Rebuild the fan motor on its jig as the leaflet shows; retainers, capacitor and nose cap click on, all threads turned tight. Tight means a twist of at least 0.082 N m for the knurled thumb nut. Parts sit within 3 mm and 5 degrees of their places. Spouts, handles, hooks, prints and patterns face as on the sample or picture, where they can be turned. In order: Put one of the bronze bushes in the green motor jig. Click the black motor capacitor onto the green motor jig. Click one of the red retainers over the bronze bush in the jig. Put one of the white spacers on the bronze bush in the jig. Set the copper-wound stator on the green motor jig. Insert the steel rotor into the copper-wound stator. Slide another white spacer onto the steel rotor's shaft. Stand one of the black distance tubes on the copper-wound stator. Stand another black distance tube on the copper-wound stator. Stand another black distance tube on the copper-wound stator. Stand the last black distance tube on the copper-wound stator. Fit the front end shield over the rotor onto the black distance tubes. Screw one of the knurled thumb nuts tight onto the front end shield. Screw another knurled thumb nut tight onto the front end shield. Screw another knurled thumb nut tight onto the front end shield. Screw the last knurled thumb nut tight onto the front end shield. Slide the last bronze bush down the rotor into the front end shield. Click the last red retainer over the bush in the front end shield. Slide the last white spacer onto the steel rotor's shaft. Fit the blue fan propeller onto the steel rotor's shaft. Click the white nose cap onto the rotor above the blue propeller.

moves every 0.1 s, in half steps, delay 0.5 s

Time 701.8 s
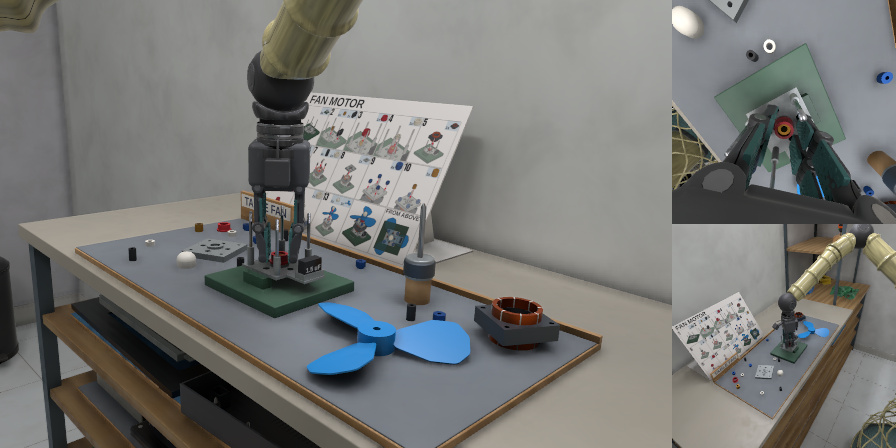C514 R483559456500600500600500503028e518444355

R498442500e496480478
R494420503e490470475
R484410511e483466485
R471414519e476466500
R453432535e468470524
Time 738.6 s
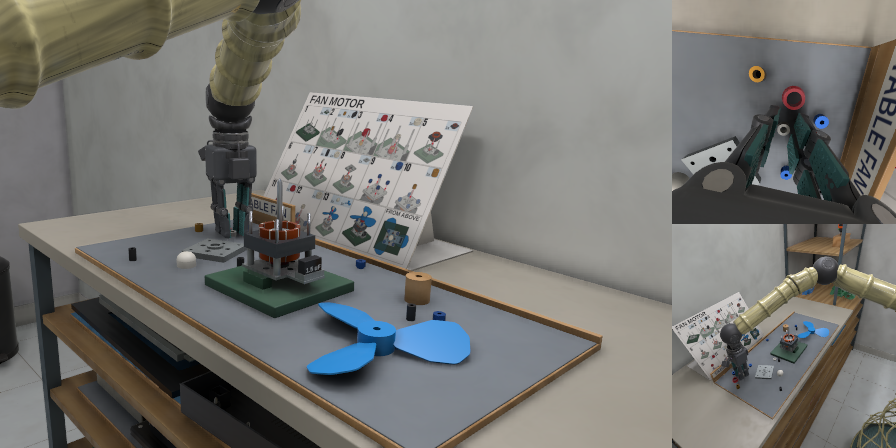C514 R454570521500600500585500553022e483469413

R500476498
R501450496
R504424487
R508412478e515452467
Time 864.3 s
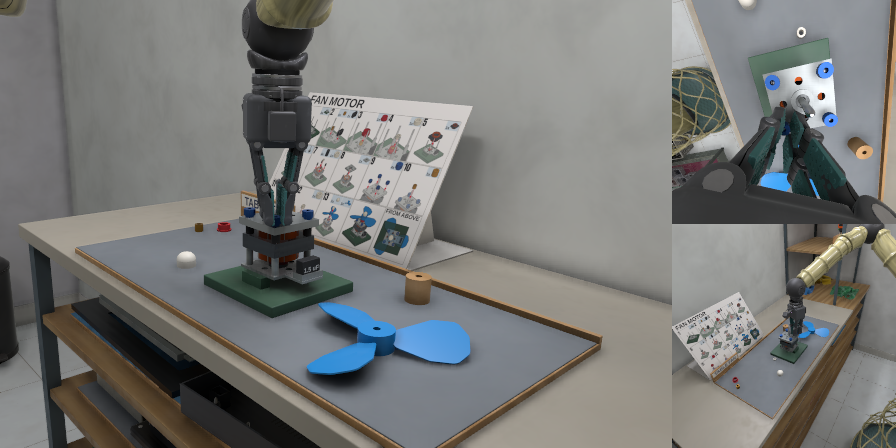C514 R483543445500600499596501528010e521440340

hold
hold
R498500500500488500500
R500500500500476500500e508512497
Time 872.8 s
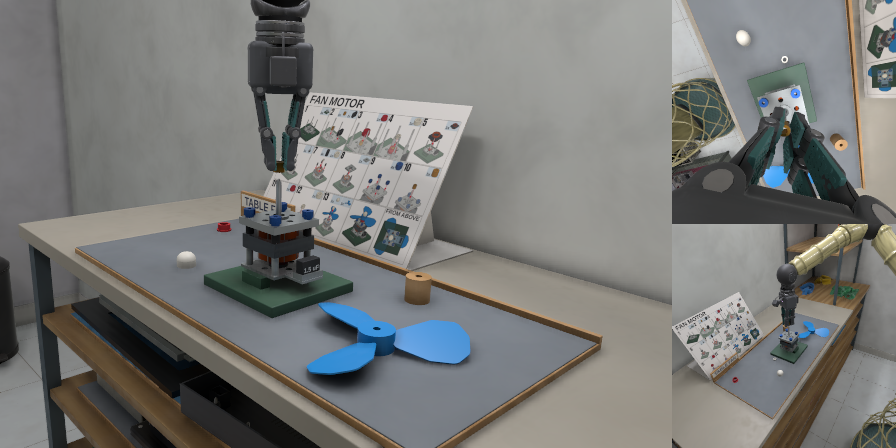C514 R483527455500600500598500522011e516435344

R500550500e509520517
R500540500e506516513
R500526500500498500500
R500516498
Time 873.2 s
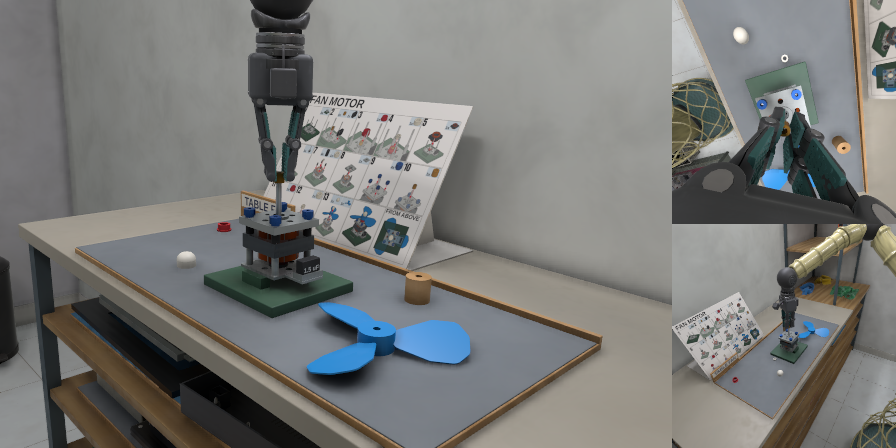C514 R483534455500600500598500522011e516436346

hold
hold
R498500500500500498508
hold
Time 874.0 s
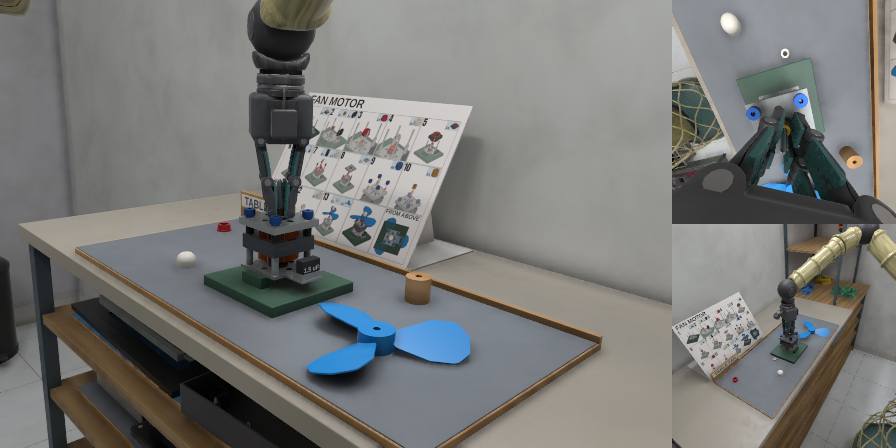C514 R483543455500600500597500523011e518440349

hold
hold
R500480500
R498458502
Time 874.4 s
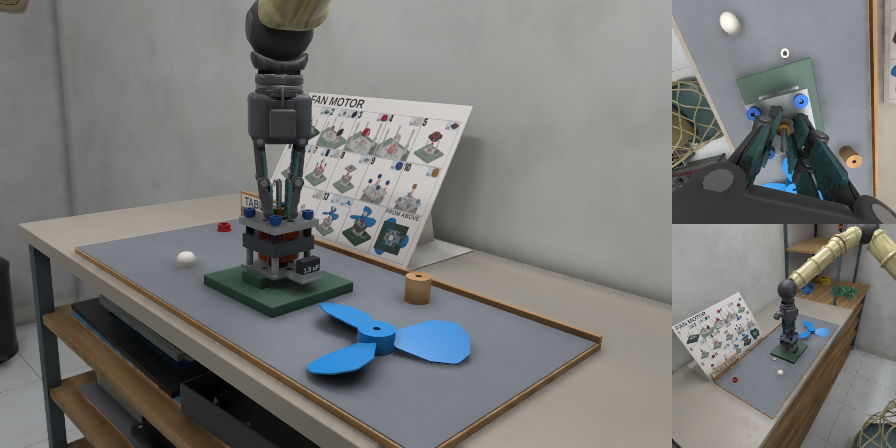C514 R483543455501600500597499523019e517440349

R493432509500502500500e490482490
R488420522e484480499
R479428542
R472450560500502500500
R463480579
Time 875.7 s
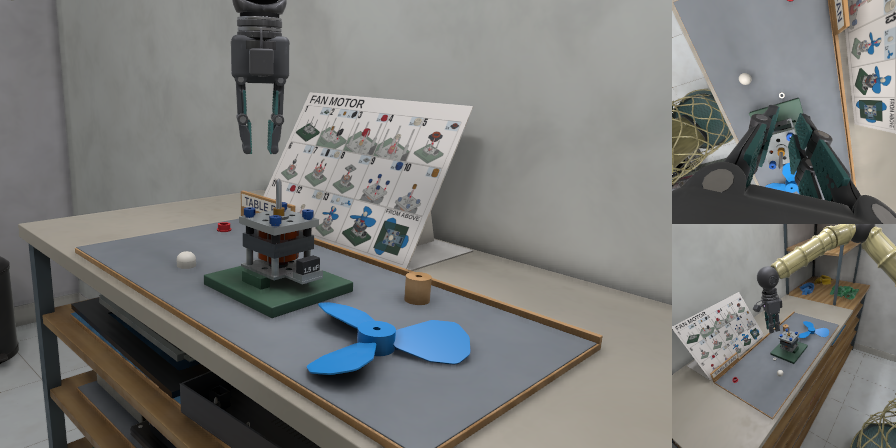C514 R471527481500600499598500520030e502437372

R463560579502502500500
R465562577502502500500e456558573
R467564577502502500500e457564568
R468564571502504500500e456564562
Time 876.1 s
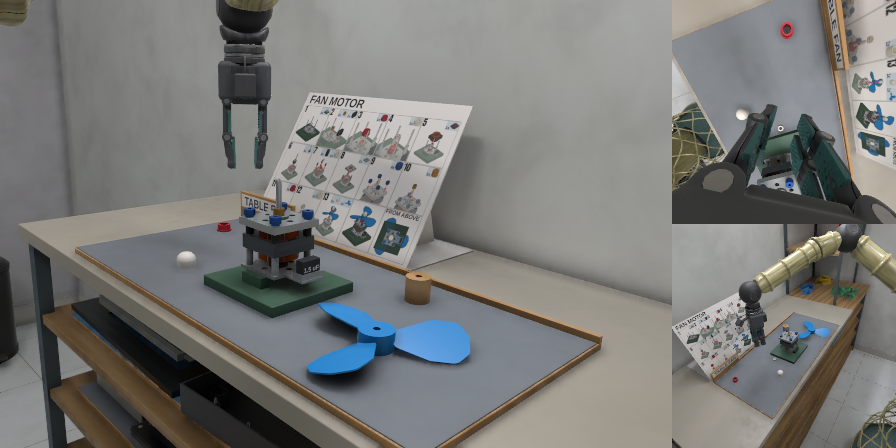C514 R464535498500600499598500518030e495443387

R472558562
R480548546
R489534528
R496518511
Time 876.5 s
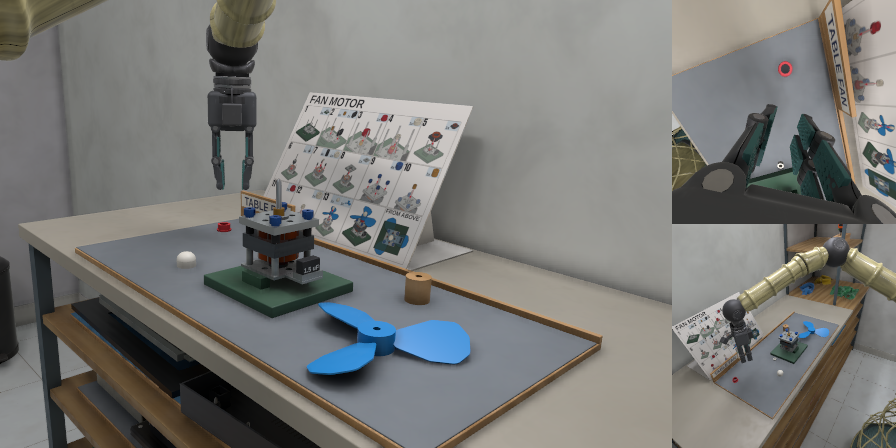C514 R456548515500600498599500516030e485454404

hold
R500500500
hold
hold
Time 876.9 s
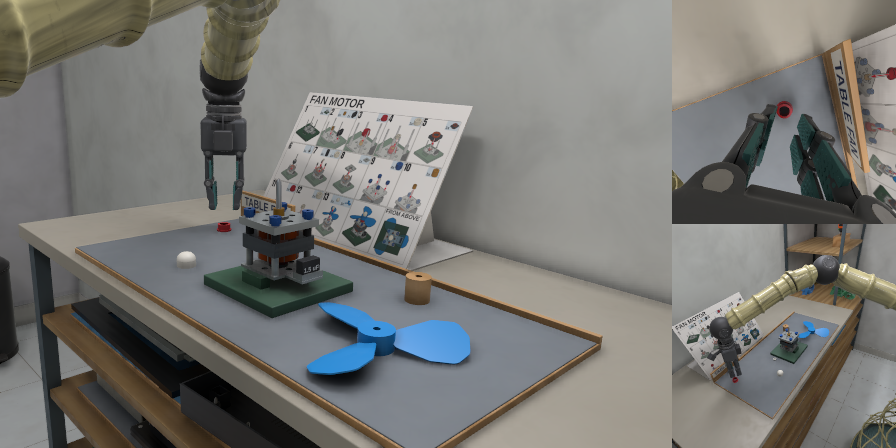C514 R450560528500600498599500515030e475467417

hold
hold
hold
hold
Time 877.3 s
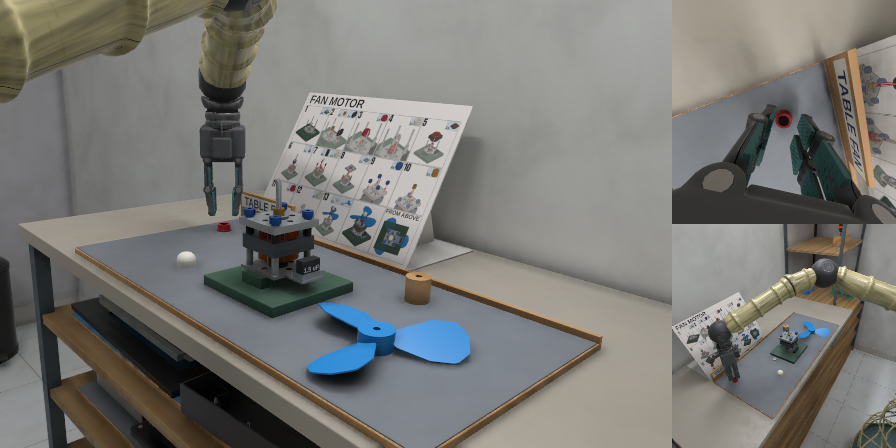C514 R449562530500600499599500515030e474469418

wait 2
R498512500
R498526500
R500532500
R500528500
R500518498
R498510498
R500504500
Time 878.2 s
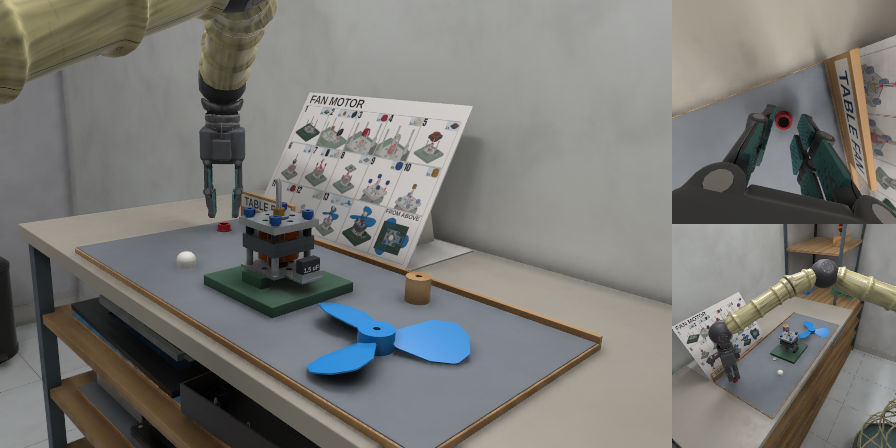C514 R449564530500600499599500515030e474469418

hold
R500500500
R500500500500500500480
hold
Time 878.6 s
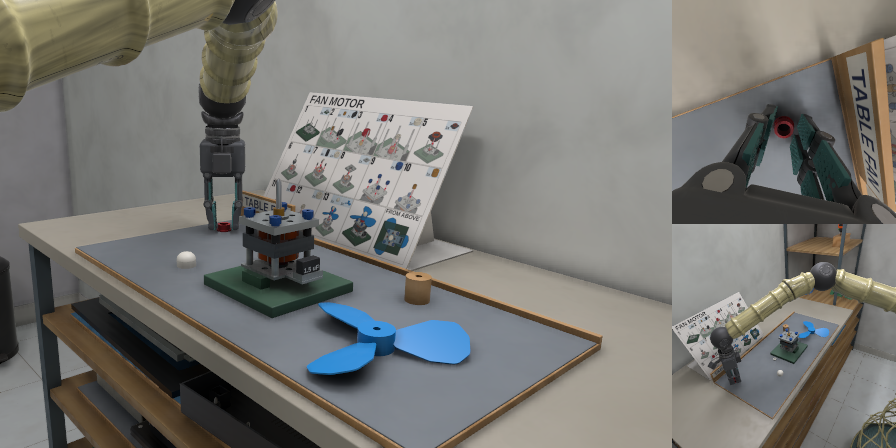C514 R449569530500600499599500515030e474472419

hold
hold
hold
hold
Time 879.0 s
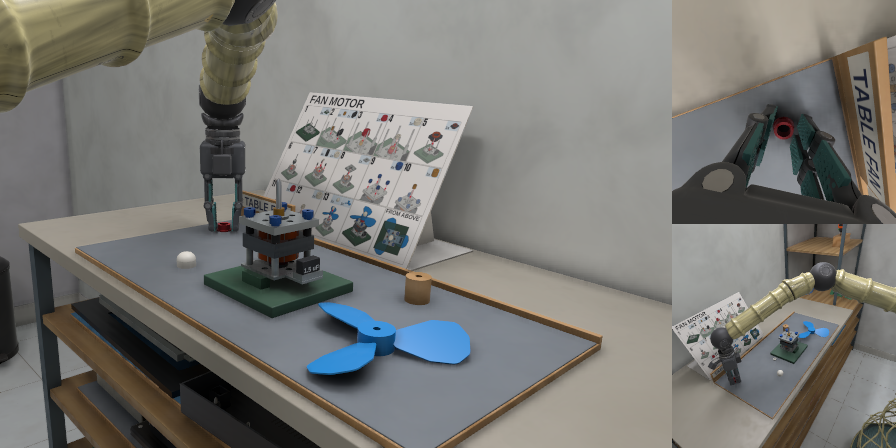C514 R449570530500600499599500515030e474472419

R502488489e512492490
R510476474
R524460451
R531450432
R537444419e559434429
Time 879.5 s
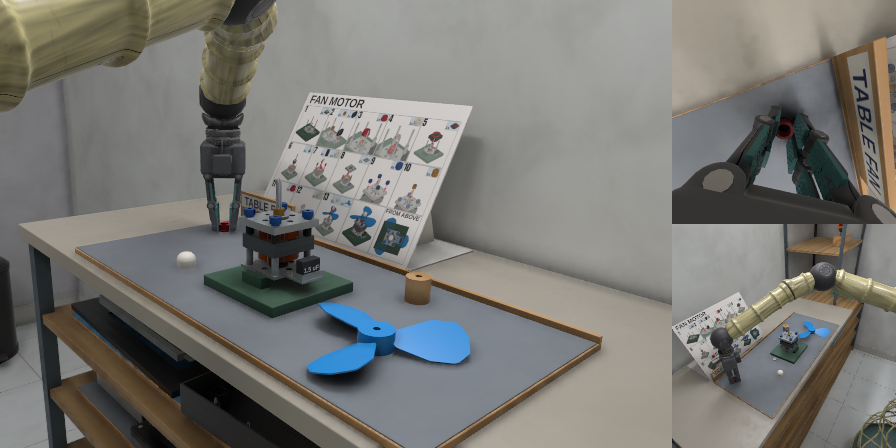C514 R449570530500600499599500515019e474472419

R538442414e560438423
R540442412e555438419
R540442412e551444418
R540442412e546448417
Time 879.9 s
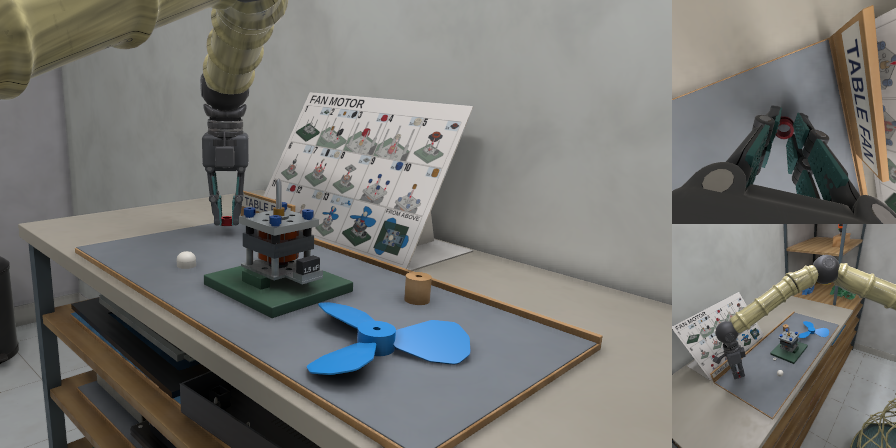C514 R453562520500600500599500515019e482462411

R540442412e544450413
R540442412e543454409
R540442412e541460408
R540444412e538464406
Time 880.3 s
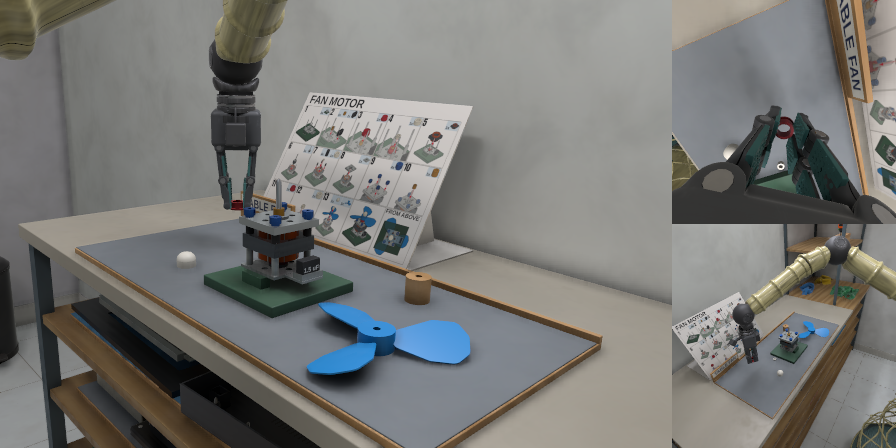C514 R461552504500600500599500515019e491452398

R540444412e534468405
R540444412e532472403
R538448416e530478405
R534458427e525484421
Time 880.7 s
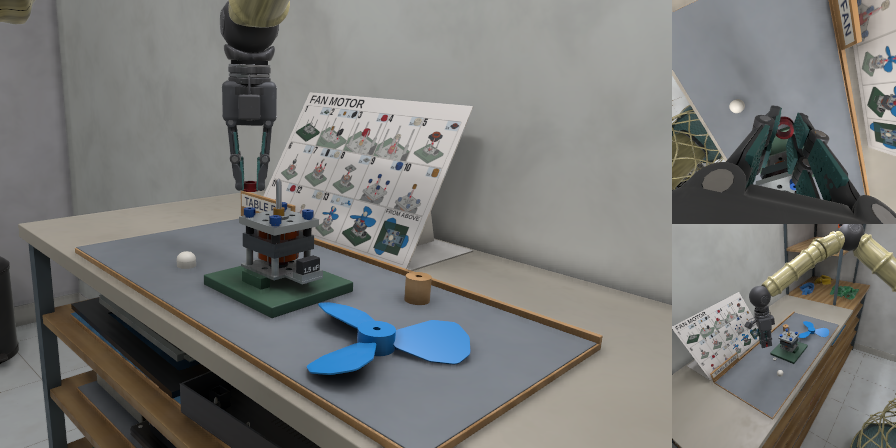C514 R469539485500600500599500514019e501441379

R525472443e518490438
R515494467e512498465
R508514486
R504524497
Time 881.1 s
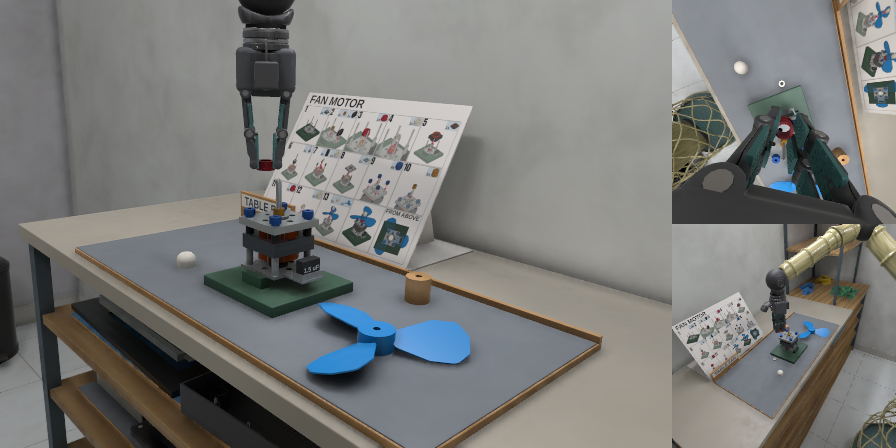C514 R478527466500600500599500514019e509434358

R500524500
R498512500
R498502500502500500500
hold
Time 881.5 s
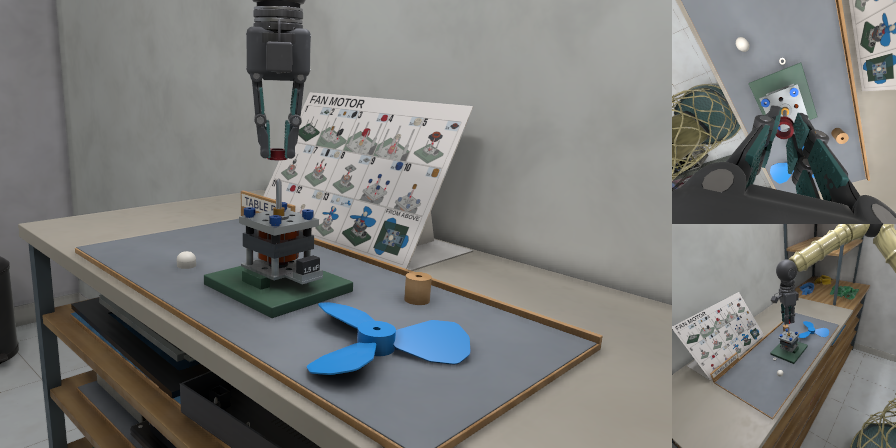C514 R483523455500600500599500515019e513432344

R500500500
hold
hold
hold
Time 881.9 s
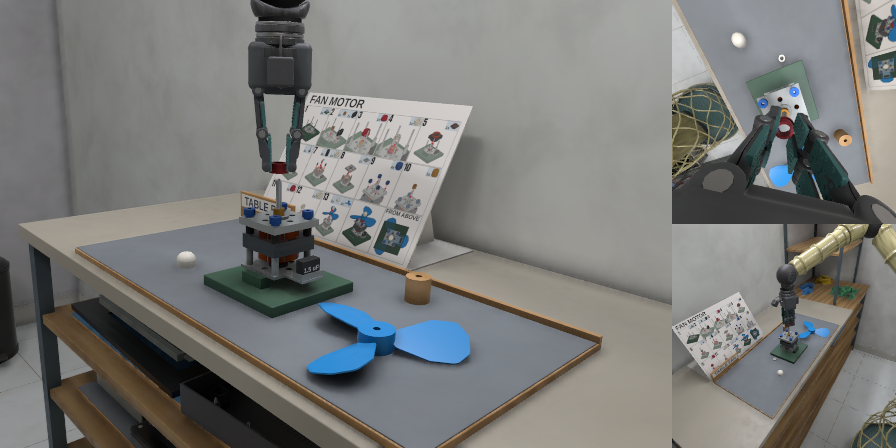C514 R483527455500600499599500514019e514433345

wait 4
R500512500
R500528500
R500542502e508516513
R500548502e511520514
R500542500e506516513
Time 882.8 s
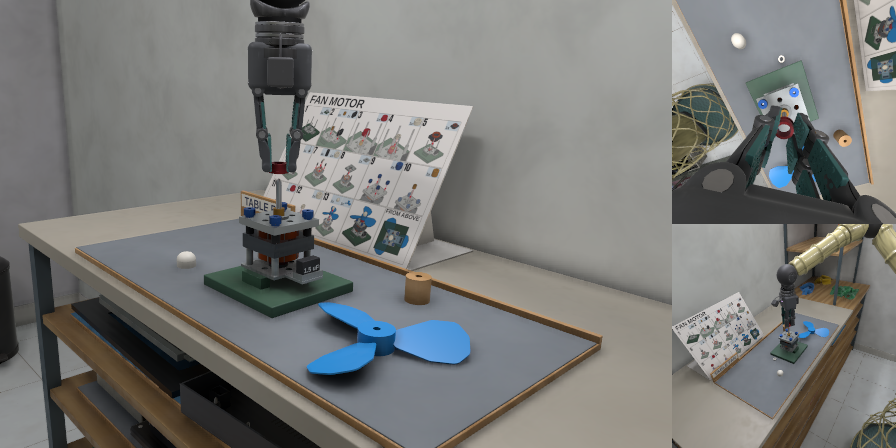C514 R483527455500600500599500514019e514433345

R500532498e504510510
R498524498e503508508
R498516500e501506506
R498508500e501504504
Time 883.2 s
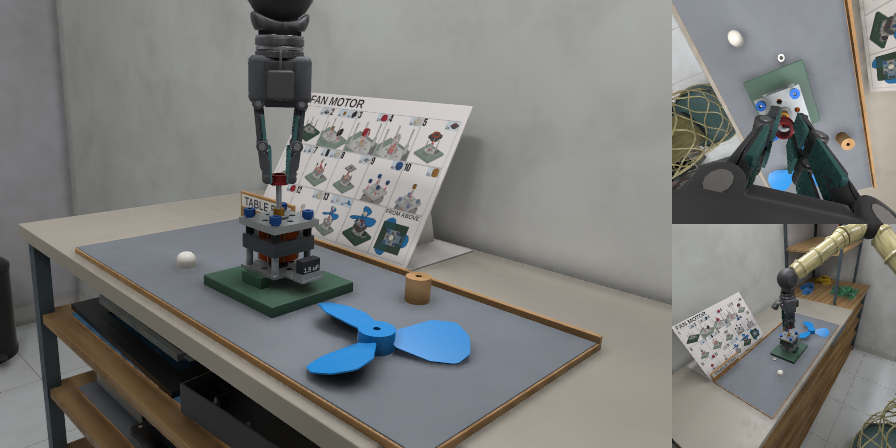C514 R483533455500600500599500515019e515434346

hold
hold
hold
R500508500
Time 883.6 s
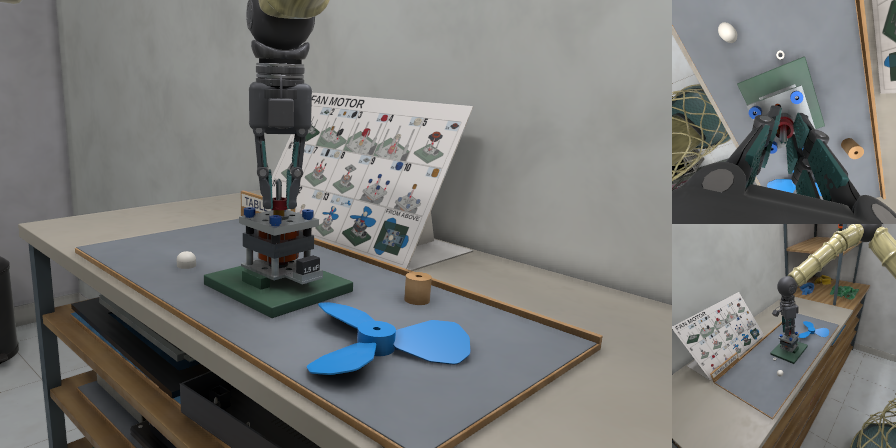C514 R483541455500600500599500514019e516437349

R500516500
R500520500
R498526500
R498534500
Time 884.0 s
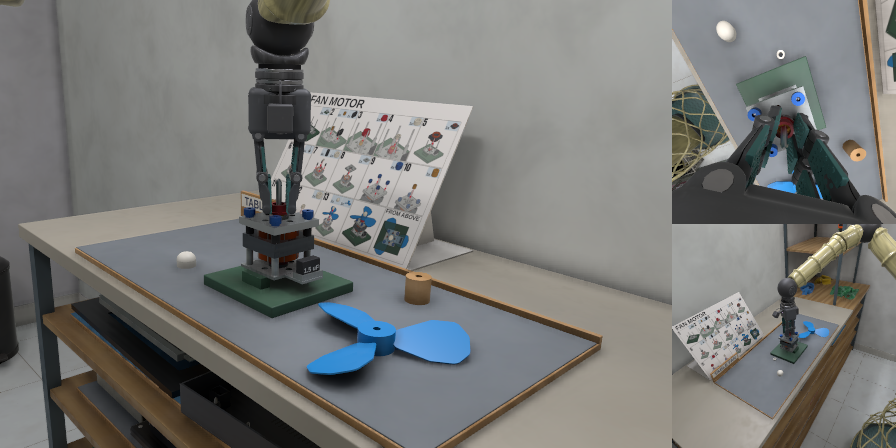C514 R483542455500600500599500514019e516438349

R500542500
R500544500
hold
hold
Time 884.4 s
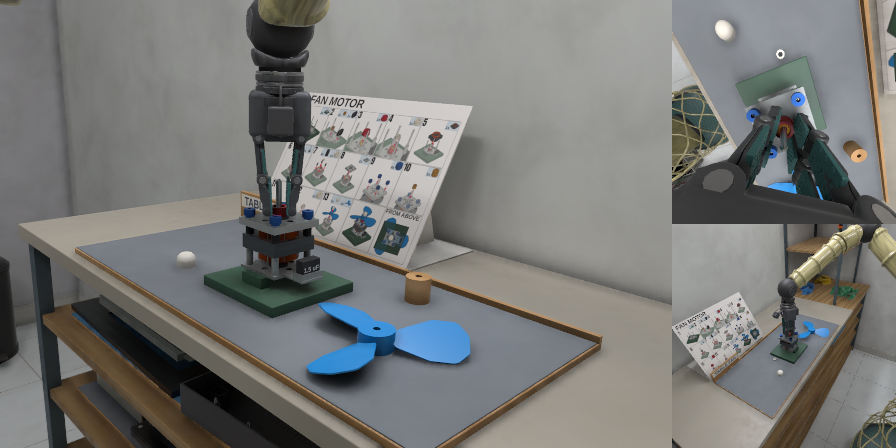C514 R483542455500600500599500514019e516438349

R500532500
R500520500
R498512500e505508503
R498504500
R498500500
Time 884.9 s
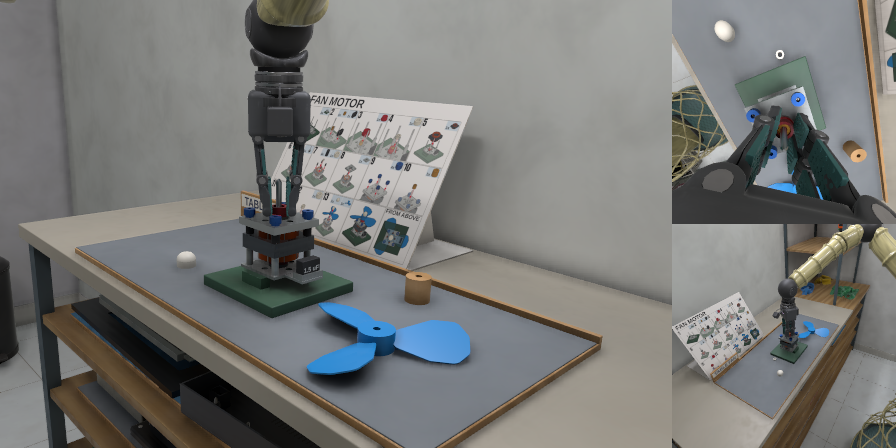C514 R483542455501600501599499514019e516437350

R498496500
hold
hold
R498496500500500500510
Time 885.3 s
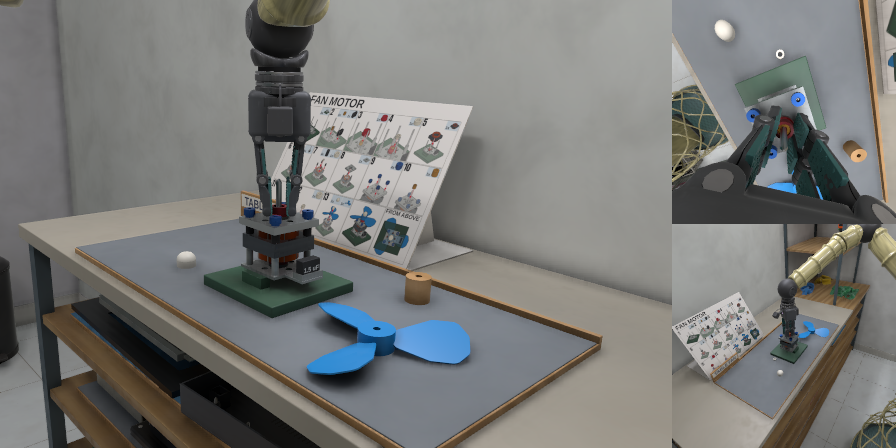C514 R483542455500600500599500514019e516438349

R498496500498500500509
hold
R500500500500500500500
hold
hold
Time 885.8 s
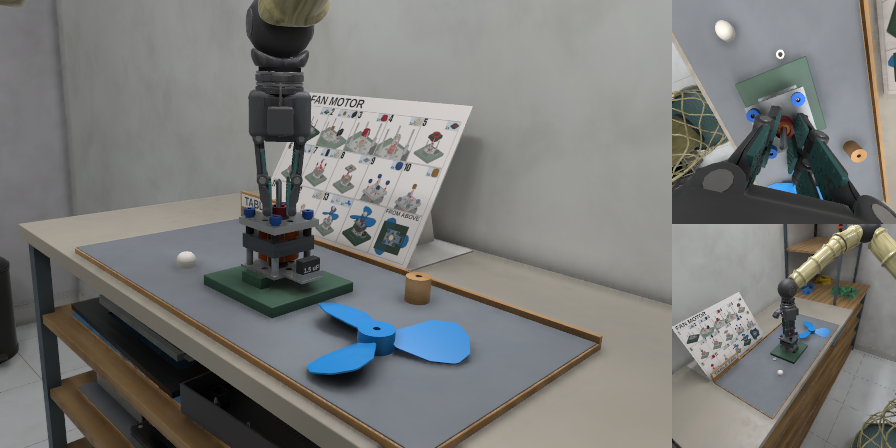C514 R483542455500600500599500514020e516438349

hold
hold
R500492500
R498480500
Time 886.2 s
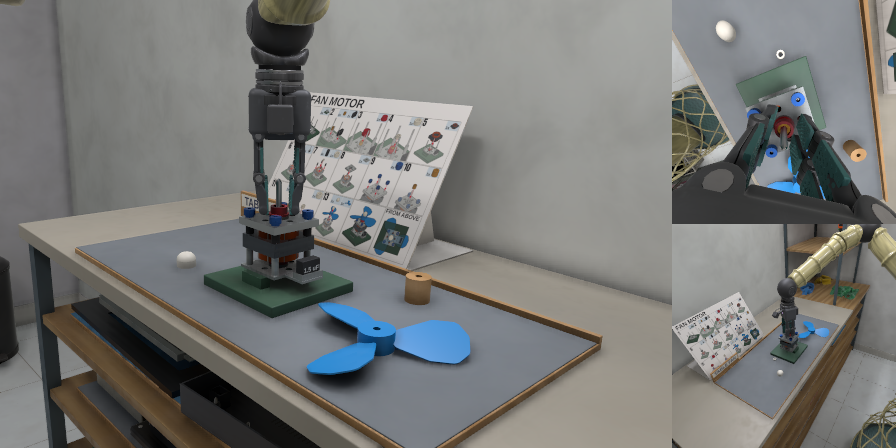C514 R483542455500600500599500514028e516437349

R498460500
R498444500e495486483
R500434498e495484481
R500436498e493482481
R498450502500504500500
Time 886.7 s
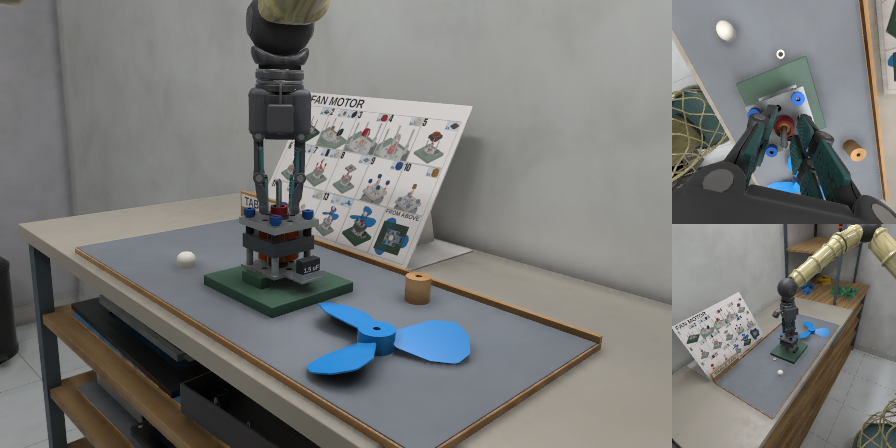C514 R483541455500600500599500514028e516437349

R495470505500512500500
R489490516498538500500
R480506528498566500500e463472535
R476516535500580500500e455470542
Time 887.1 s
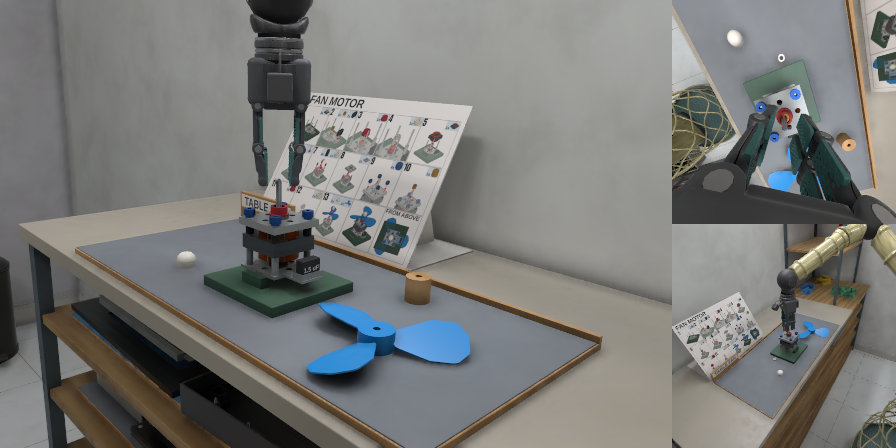C514 R483530455500600500599500514028e515434345

R475518533500582500495e451470543
R477520532500584500500e447470546
R476522535502584498500e443470548
R476528535502584498500e441474549
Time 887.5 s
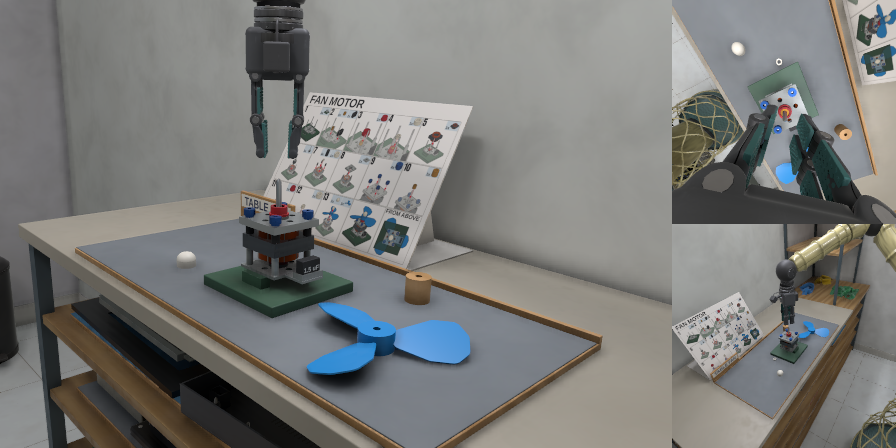C514 R482523457500600500600500501028e511430345

R475532533500584500500e440478551
R477540532500584500500e439482555
R477548532502582500500e437488558
R475562533502582500500e436498564
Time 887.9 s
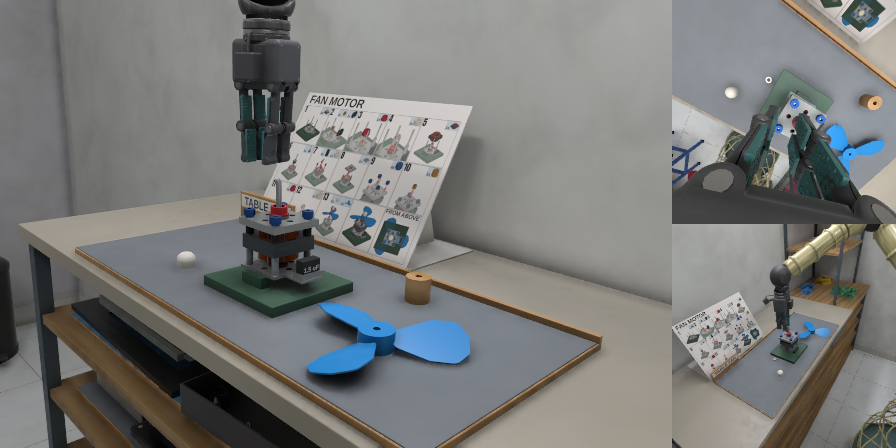C514 R477527464500600499582500443024e501423355

R477574530500580500500
R482588525500564500500
R487590519502546500500e466526561
R493576509502526500500e486528545
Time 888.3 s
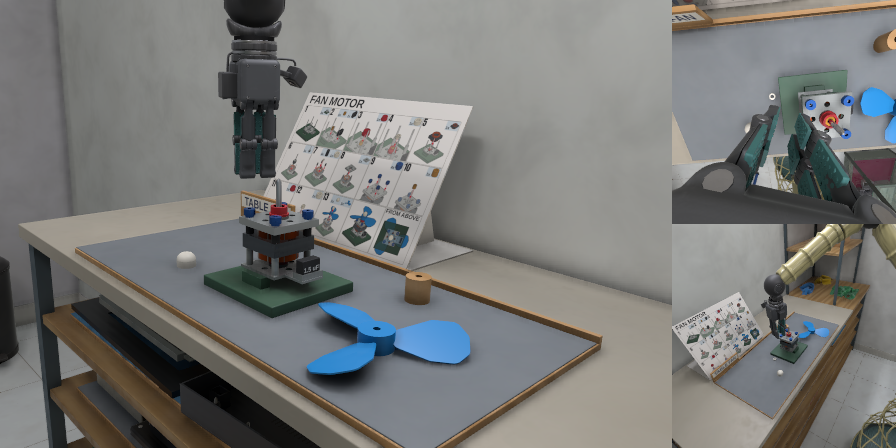C514 R472536472500600499524499403023e484418370

R498554502502510500500e495522529
R498528500
R498508500500500500500
hold
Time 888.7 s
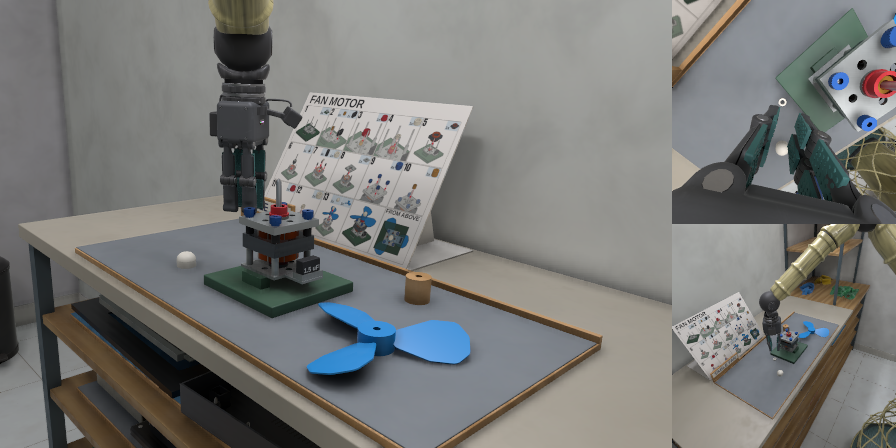C514 R467550478500600499475499403023e474420382

hold
hold
hold
hold
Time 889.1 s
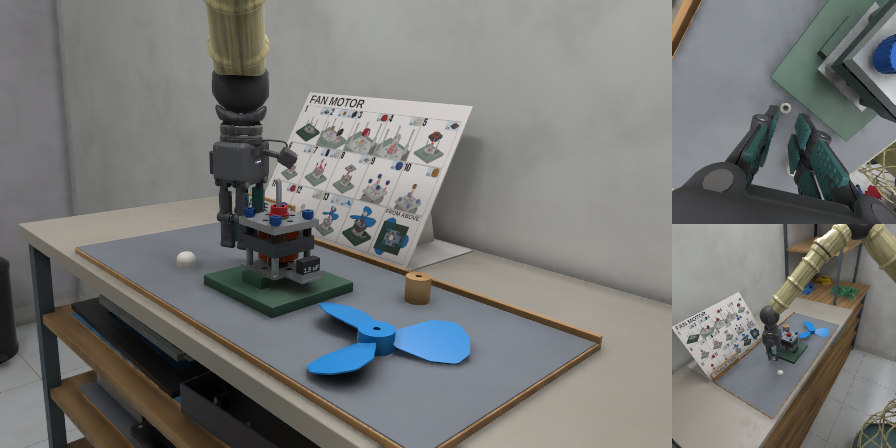C514 R466563479500600499463500407023e472425389

R502512502
R503526504
R500532502
R500528500
R500518500
R500512500
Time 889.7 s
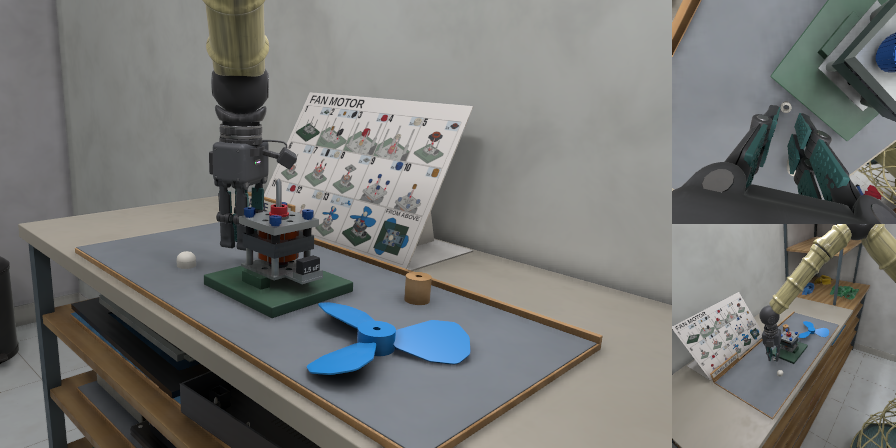C514 R466563479500600499463499407023e472425390

hold
hold
R498498498500500500488
hold
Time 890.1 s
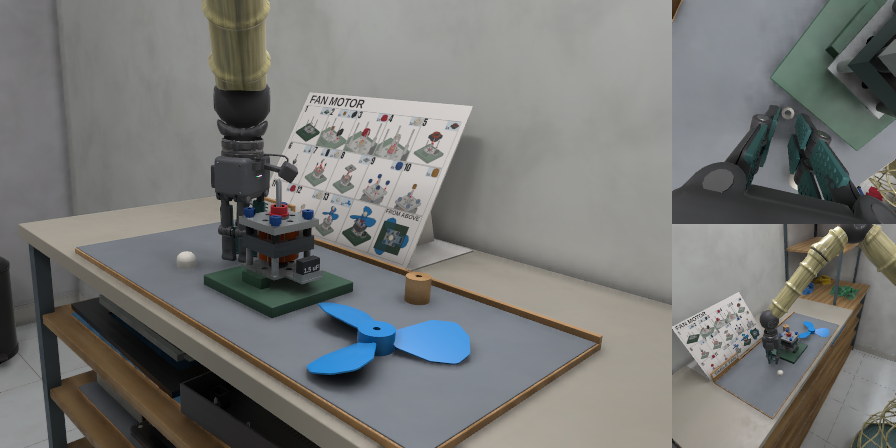C514 R467569479500600499463499407023e472428393

R500500500
hold
hold
hold
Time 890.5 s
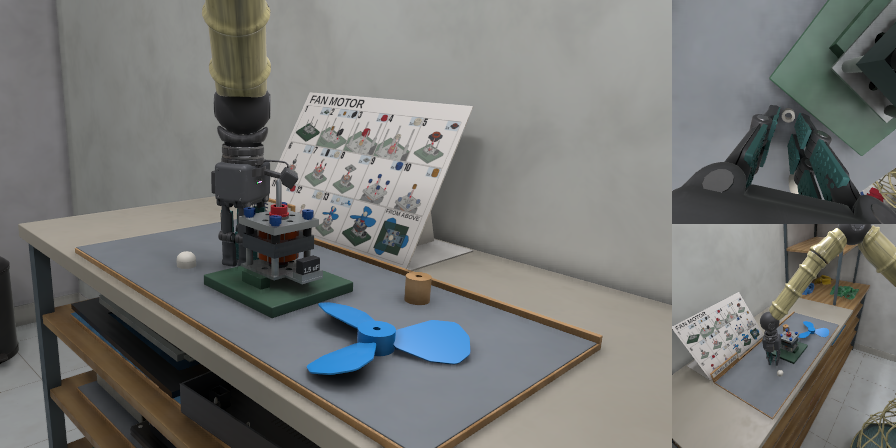C514 R467570480500600499463499407023e472429393

R500474500e504488485
R502446498e503474471
R503418491e500460455
R505404485e501452445
R512398476e505448434
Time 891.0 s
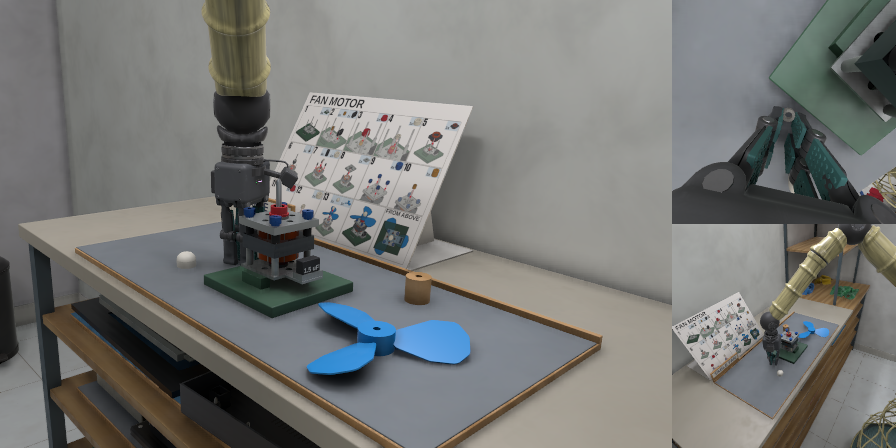C514 R467570479500600499463499407014e472428393

R519398466e508450428
R525406455e509454423
R529414446e510456419
R532424440e514460418
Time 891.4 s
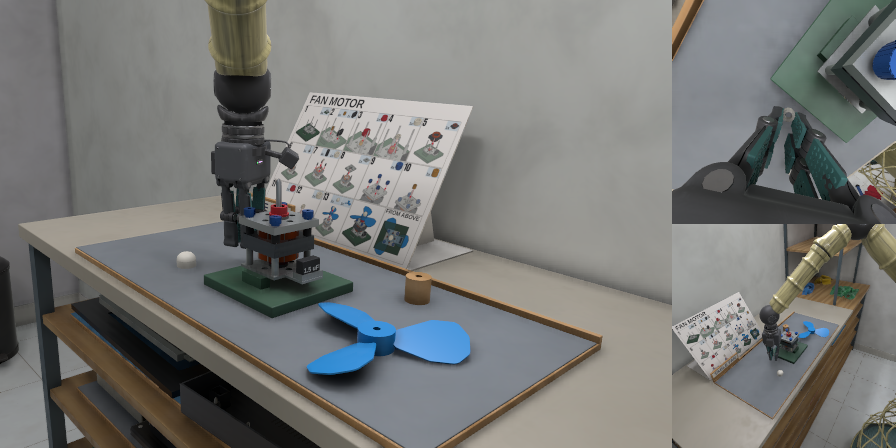C514 R467560479500600499463499407014e472423388

R532440440e515468424
R528464449e514480443
R520488464e510490464
R511508484e506500489
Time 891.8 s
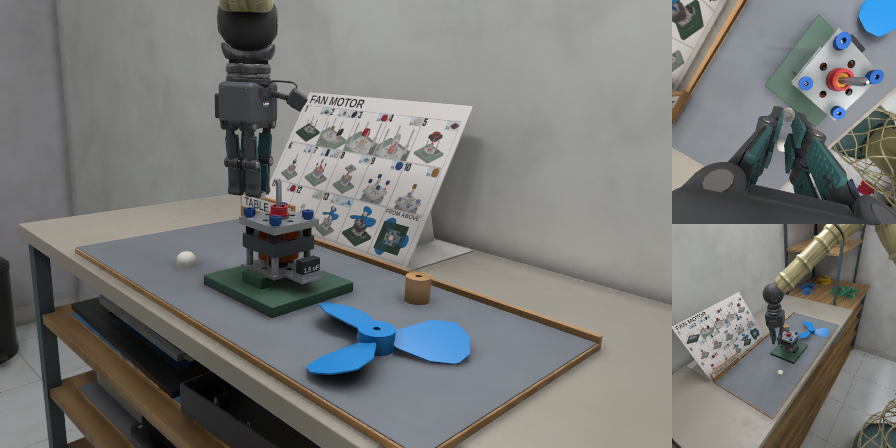C514 R471538472500600500463500407014e473412372

R503520495e503504506
R500516500e501504508
Re500500502
hold
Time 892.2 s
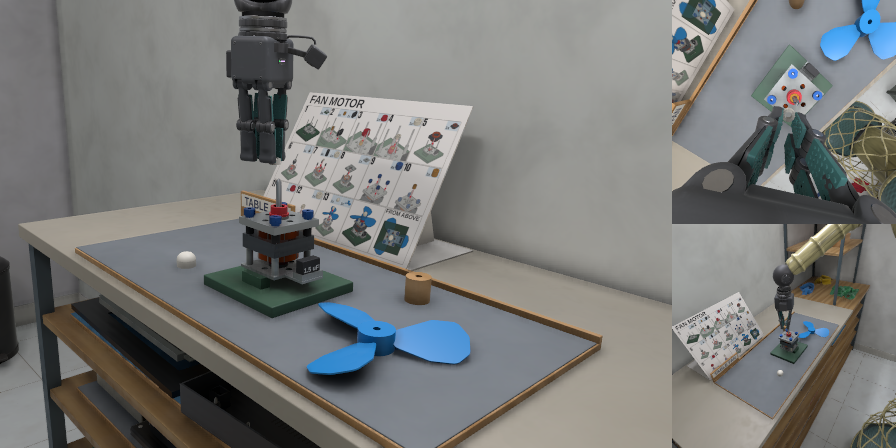C514 R478525458500600500463500407014e477405354

hold
hold
hold
hold
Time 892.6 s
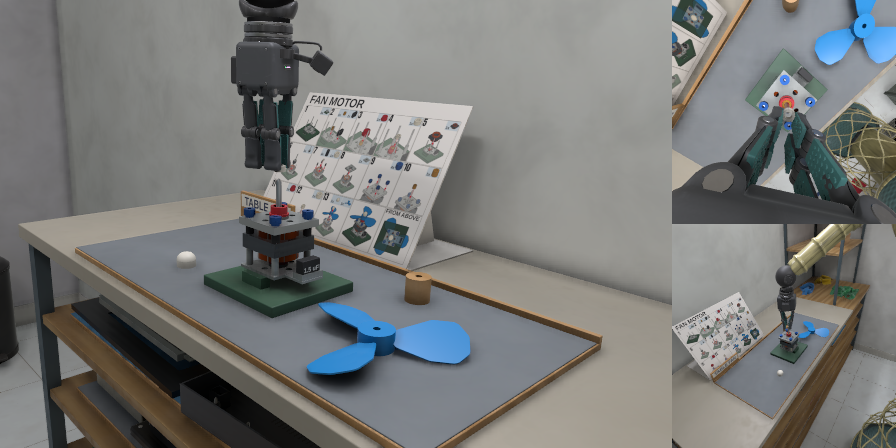C514 R479528457500600499463499407014e477406355

R498512500
R496526501
R496540503
R498544500e505514519
R500538500e507512515
R500530498e506510513
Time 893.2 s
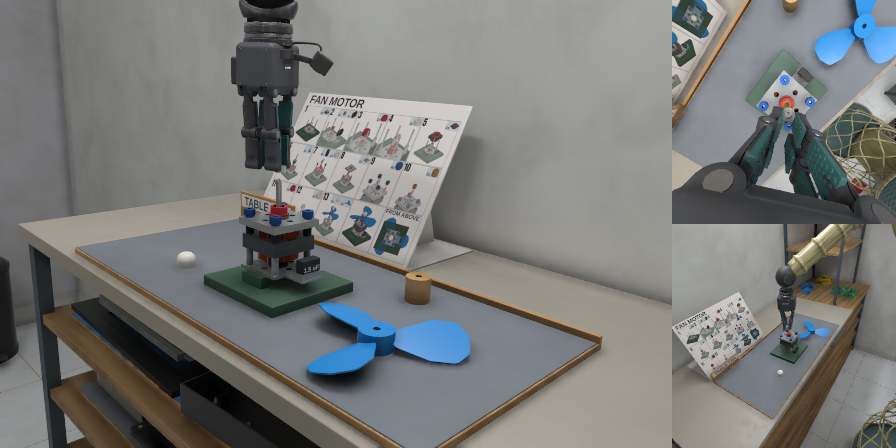C514 R479528457500600499463499407014e477406355

R500520500e504506510
R500512500e501504506
R500506500e500500502
hold
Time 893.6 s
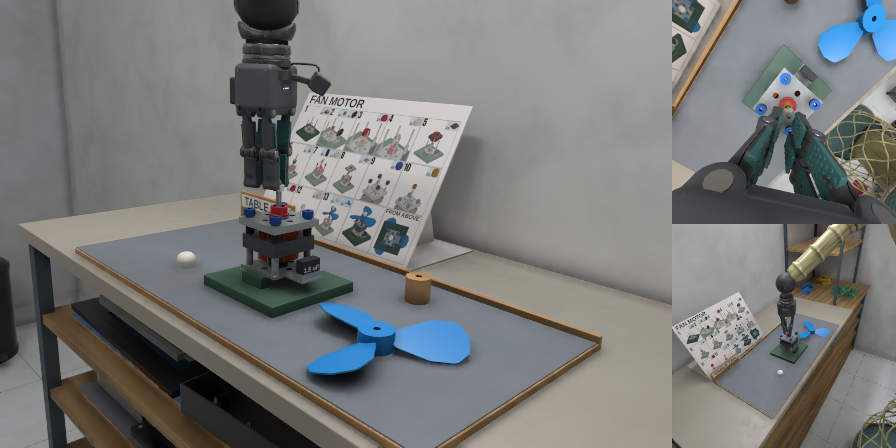C514 R479535457500600499463499407014e478408359

R498500500500502500500
hold
hold
R500500500500500500507
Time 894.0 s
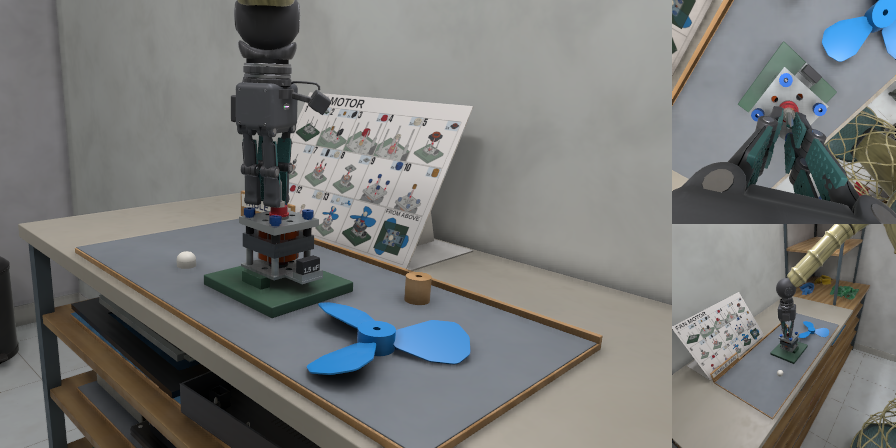C514 R479540457500600499463499407014e479409361

hold
hold
hold
hold
